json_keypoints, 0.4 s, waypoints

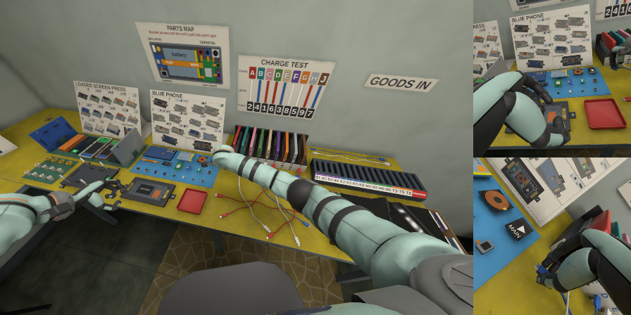R 586 -27 858, 2 0 -100, 98 -20 2, 8, tips 12 27 105, 17 48 105, 3 49 105. L 374 290 1014, 2 -57 -82, -100 -4 0, 14, tips 14 -21 90, 14 -58 92, 5 -36 62. Base. Head -8 44. Camera 101 -10 1447, 67 -10 -74, -14 -99 1
{"right": {"points": [582.9, -27.4, 978.5, 571.8, -24.3, 858.2, 599.6, -30.0, 858.8], "thumb": [12.3, 27.2, 104.7], "index": [17.3, 47.9, 105.3], "middle": [3.2, 48.6, 105.5]}, "left": {"points": [371.4, 359.0, 1112.4, 357.3, 289.4, 1014.2, 390.7, 290.8, 1014.1], "thumb": [14.2, -21.0, 90.3], "index": [14.1, -58.0, 91.7], "middle": [5.5, -36.2, 62.5]}, "base": [0.0, 0.0, 0.000], "head": [-0.141, 0.775]}

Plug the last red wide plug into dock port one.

{"right": {"points": [583.0, -27.3, 980.5, 575.9, -25.1, 860.3, 595.5, -29.2, 860.7], "thumb": [13.5, 35.8, 102.5], "index": [17.7, 43.3, 104.1], "middle": [3.5, 45.9, 104.1]}, "left": {"points": [371.6, 358.3, 1112.3, 357.4, 289.0, 1013.8, 392.1, 290.4, 1013.9], "thumb": [14.3, -21.0, 90.3], "index": [14.0, -58.3, 91.8], "middle": [5.5, -36.2, 62.6]}, "base": [0.0, 0.5, 0.001]}
